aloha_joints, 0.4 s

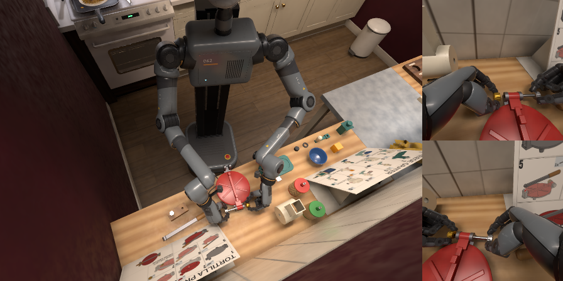R joints 31 14 -21 79 37 -64 43, 661 -49 39, -18 58 -79, 97 -3 -24, 5, tips 17 31 123, 25 60 125, 6 45 63, -14 43 56. L joints 32 40 -53 94 24 -43 98, 643 68 32, 10 -63 -77, -93 -33 15, 5, tips 16 -31 123, 25 -62 126, 6 -44 67, -13 -42 60. Torso joints 725. Base. Camera 809 -174 1070, -44 10 -89, 14 99 4
[0.550, 0.698, -0.920, 1.638, 0.424, -0.753, 1.705, 0.06, 0.016, -0.031, 0.123, 0.025, -0.062, 0.126, 0.006, -0.044, 0.067, -0.013, -0.042, 0.060, 0.542, 0.240, -0.373, 1.375, 0.647, -1.125, 0.754, 0.06, 0.017, 0.031, 0.123, 0.025, 0.060, 0.125, 0.006, 0.045, 0.063, -0.014, 0.043, 0.056, 0.725, 0.000, 0.000, 0.000]

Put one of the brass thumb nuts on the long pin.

[0.550, 0.698, -0.920, 1.639, 0.424, -0.753, 1.705, 0.00, 0.018, -0.037, 0.122, 0.024, -0.057, 0.124, 0.006, -0.044, 0.067, -0.013, -0.042, 0.060, 0.551, 0.239, -0.384, 1.367, 0.639, -1.126, 0.748, 0.00, 0.020, 0.041, 0.120, 0.024, 0.050, 0.122, 0.006, 0.045, 0.063, -0.013, 0.043, 0.056, 0.725, 0.000, 0.000, 0.000]
